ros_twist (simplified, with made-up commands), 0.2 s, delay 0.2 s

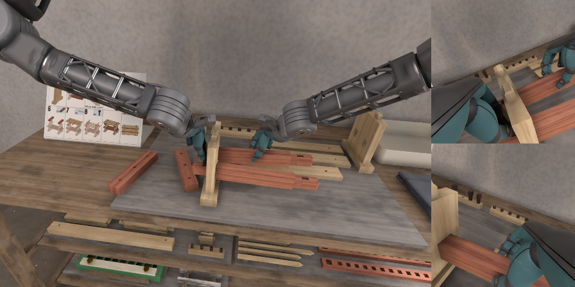R 169 -171 121, -11 31 -94, 94 34 0, 25, tips 15 27 124, 23 67 125, 6 67 125, -10 43 56. L 40 -52 162, 14 -19 -97, -93 -35 -6, 0, tips 15 -37 124, 16 -57 125, 7 -45 63, -10 -43 56. Base. Camera -471 -298 544, 79 32 -52, 40 -92 4

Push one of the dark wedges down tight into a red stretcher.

right_twist: {linear: {x: 0.000, y: 0.000, z: 0.000}, angular: {x: 0.00, y: 0.00, z: 0.00}}
right_gripper: {position: 0.010}
right_thumb: {thumb_x: 0.000, thumb_y: 0.000, thumb_z: 0.000}
right_index: {index_x: 0.000, index_y: 0.000, index_z: 0.000}
right_middle: {middle_x: 0.000, middle_y: 0.000, middle_z: 0.000}
right_ring: {ring_x: 0.000, ring_y: 0.000, ring_z: 0.000}
left_twist: {linear: {x: -0.001, y: 0.000, z: -0.015}, angular: {x: 0.00, y: 0.00, z: 0.00}}
left_gripper: {position: 0.000}
left_thumb: {thumb_x: -0.010, thumb_y: 0.079, thumb_z: 0.025}
left_index: {index_x: -0.010, index_y: -0.063, index_z: 0.025}
left_middle: {middle_x: 0.000, middle_y: 0.000, middle_z: 0.000}
left_ring: {ring_x: 0.000, ring_y: 0.000, ring_z: 0.000}
cmd_vel: {linear: {x: 0.000, y: 0.000}, angular: {z: 0.00}}
